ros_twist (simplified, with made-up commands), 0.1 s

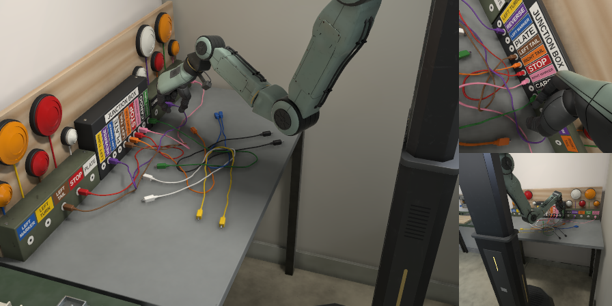R 646 -221 100, 11 -30 -95, 93 37 0, 10, tips 19 36 148, 21 77 150, 8 53 90, -13 48 79. Base. Camera -56 1116 880, 30 -79 -54, -94 -35 -1

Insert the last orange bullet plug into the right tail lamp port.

twist: {linear: {x: -0.021, y: 0.000, z: -0.001}, angular: {x: 0.16, y: 0.05, z: -0.58}}
gripper: {position: 0.010}
thumb: {thumb_x: 0.000, thumb_y: 0.000, thumb_z: 0.000}
index: {index_x: 0.000, index_y: 0.000, index_z: 0.000}
middle: {middle_x: 0.000, middle_y: 0.000, middle_z: 0.000}
ring: {ring_x: 0.000, ring_y: 0.000, ring_z: 0.000}
cmd_vel: {linear: {x: 0.000, y: 0.000}, angular: {z: 0.00}}
